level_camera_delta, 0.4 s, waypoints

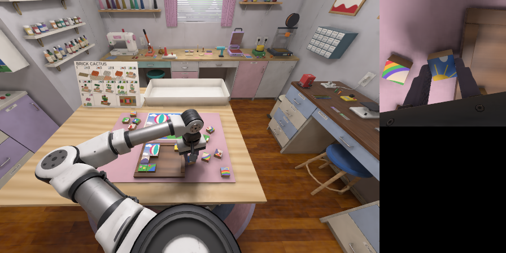R 6 525 325, 0 100 0, -96 0 -28, 35. Base. Camera 577, 0 71 71, 100 0 0

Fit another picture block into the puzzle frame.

R478464515500547499495 B500500500
